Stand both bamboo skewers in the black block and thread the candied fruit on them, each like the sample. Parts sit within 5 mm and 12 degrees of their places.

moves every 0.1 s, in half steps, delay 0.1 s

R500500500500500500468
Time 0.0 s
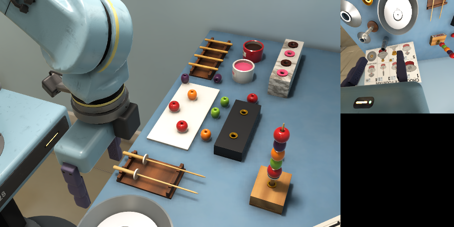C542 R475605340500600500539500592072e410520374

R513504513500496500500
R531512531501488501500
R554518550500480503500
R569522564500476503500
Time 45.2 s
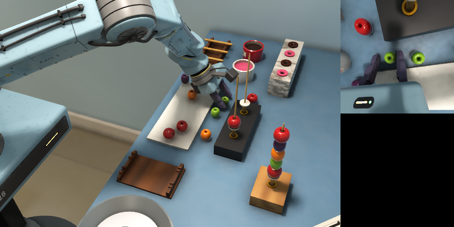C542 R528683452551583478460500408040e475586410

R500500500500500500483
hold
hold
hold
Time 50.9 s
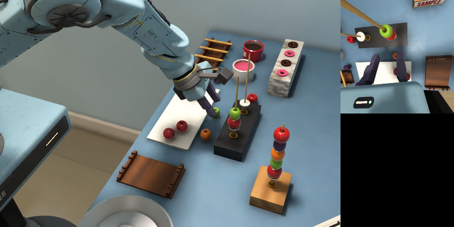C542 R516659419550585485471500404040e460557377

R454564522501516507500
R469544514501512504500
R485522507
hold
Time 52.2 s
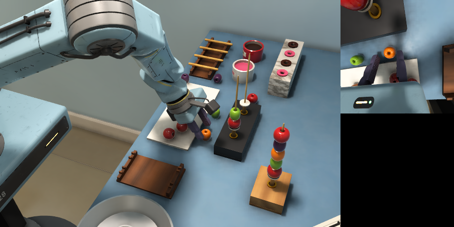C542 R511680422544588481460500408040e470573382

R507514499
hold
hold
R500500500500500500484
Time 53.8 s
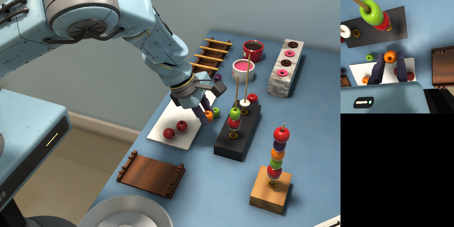C542 R514664421545588483464500407026e465563379

R520396491500488500500e450438479
R524396490500488500500e450446479
R525398488500488500500e455454481
R528404488500488500500e460462481
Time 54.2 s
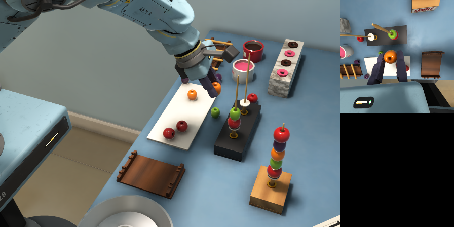C542 R519641418547587487473500404026e454550375

R525424488500490500500
R518450490500494500500
R510474496500496500500
hold
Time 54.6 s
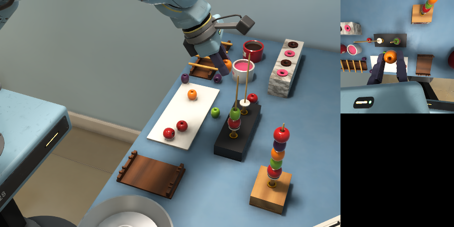C542 R523626416547587490479500402026e447543372

hold
hold
R517502497
R532504493
R532508493
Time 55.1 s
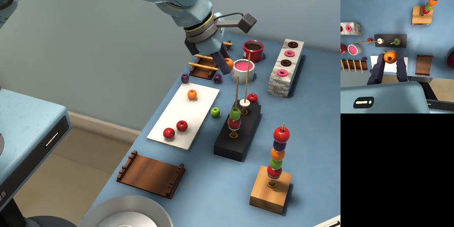C542 R525626416547587490480500402026e448544371

R523510494
R513516498
R504526501
R499542501
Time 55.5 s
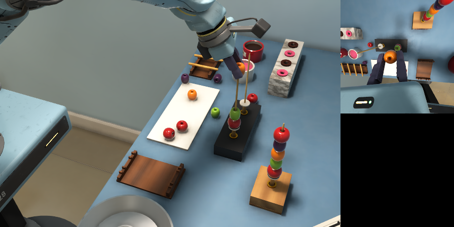C542 R530628415547588490480500402026e451547371

R499558499e523528497
R500574500e531538497
R499580501e533540501
R497572503
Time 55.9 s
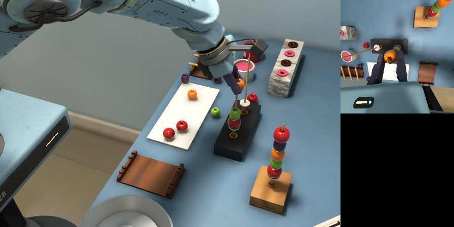C542 R530638415547588490480500402026e456553371

R499556499
R499530499
hold
R499500501
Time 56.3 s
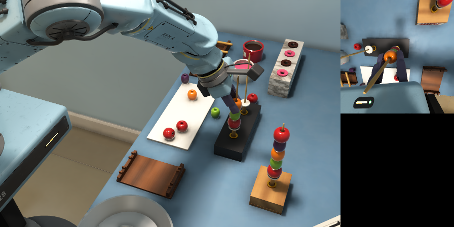C542 R530653415547587490480500402026e461559372

hold
R500500500500500500514
hold
hold
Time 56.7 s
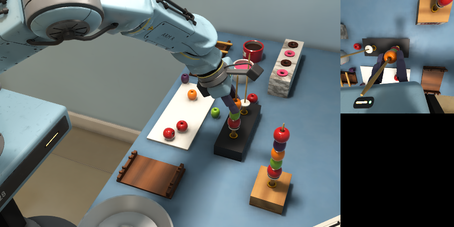C542 R530653415547587490480500402028e461559372

hold
hold
hold
R490482499
R479464499
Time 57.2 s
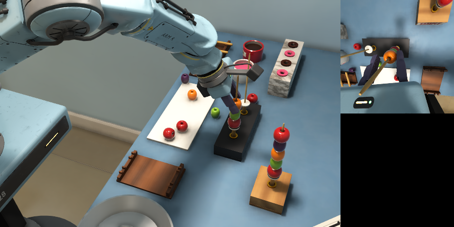C542 R530653415547587490480500402040e461559372

R472452506
R469458517500496500500
R469484537500490500500e490486507
R471514555500484500500
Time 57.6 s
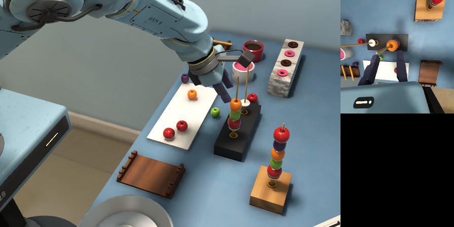C542 R524644417548587491481500402040e455551372

R470534574500478503500
R466538584500476500500
R461540588500474500500
R463542589500472500500e529530542
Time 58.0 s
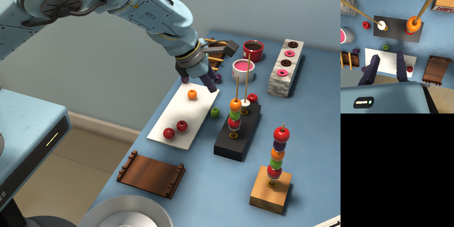C542 R517649432548588498496500400040e459554379

R464540588500472500500e529534542
R463542587500474500500
R463540587500476500500
R463540587501474501500
